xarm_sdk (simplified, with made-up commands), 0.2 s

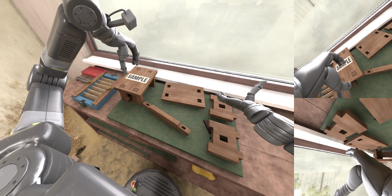R 605 -189 209, 95 5 32, 26 50 -83, 96, tips 15 -30 113, 21 123 113, 4 123 114, -13 124 110, -29 119 91. L 428 267 319, 0 -1 -100, -100 0 0, 62, tips 15 -9 124, 24 -85 126, 6 -85 125, -10 -40 66, -21 -39 60. Base. Camera 123 36 527, 60 32 -73, 43 -90 -5
right.set_servo_cartesian([604.6, -188.8, 209.4, -68.8, 27.2, -77.2])
right.set_gripper_position(850)
right.move_thumb(15.3, -29.5, 112.7)
right.move_index(21.0, 123.0, 113.2)
right.move_middle(3.9, 123.3, 114.2)
right.move_ring(-12.6, 124.2, 110.2)
right.move_little(-28.6, 118.6, 90.8)
left.set_servo_cartesian([428.0, 266.8, 319.3, 179.9, -0.3, -89.8])
left.set_gripper_position(545)
left.move_thumb(15.1, -8.5, 124.3)
left.move_index(23.6, -84.8, 125.6)
left.move_middle(6.0, -85.3, 125.1)
left.move_ring(-9.8, -40.3, 66.3)
left.move_little(-21.3, -39.1, 59.6)
base.move(0.0, 0.0, 0.0)

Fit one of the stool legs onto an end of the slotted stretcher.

right.set_servo_cartesian([608.7, -189.1, 208.7, -78.2, 32.9, -86.0])
right.move_thumb(15.4, -29.7, 112.5)
right.move_index(20.9, 123.1, 113.1)
right.move_middle(3.9, 123.5, 114.1)
right.move_ring(-12.6, 124.3, 109.6)
right.move_little(-29.2, 119.7, 89.1)
left.set_servo_cartesian([427.8, 266.7, 319.4, 179.9, -0.4, -89.8])
left.set_gripper_position(548)
left.move_thumb(15.3, -7.8, 124.3)
left.move_index(23.6, -84.4, 125.6)
left.move_middle(6.8, -85.8, 125.1)
left.move_ring(-9.8, -40.3, 65.7)
left.move_little(-20.7, -38.6, 59.7)
base.move(0.2, 0.0, 0.0)
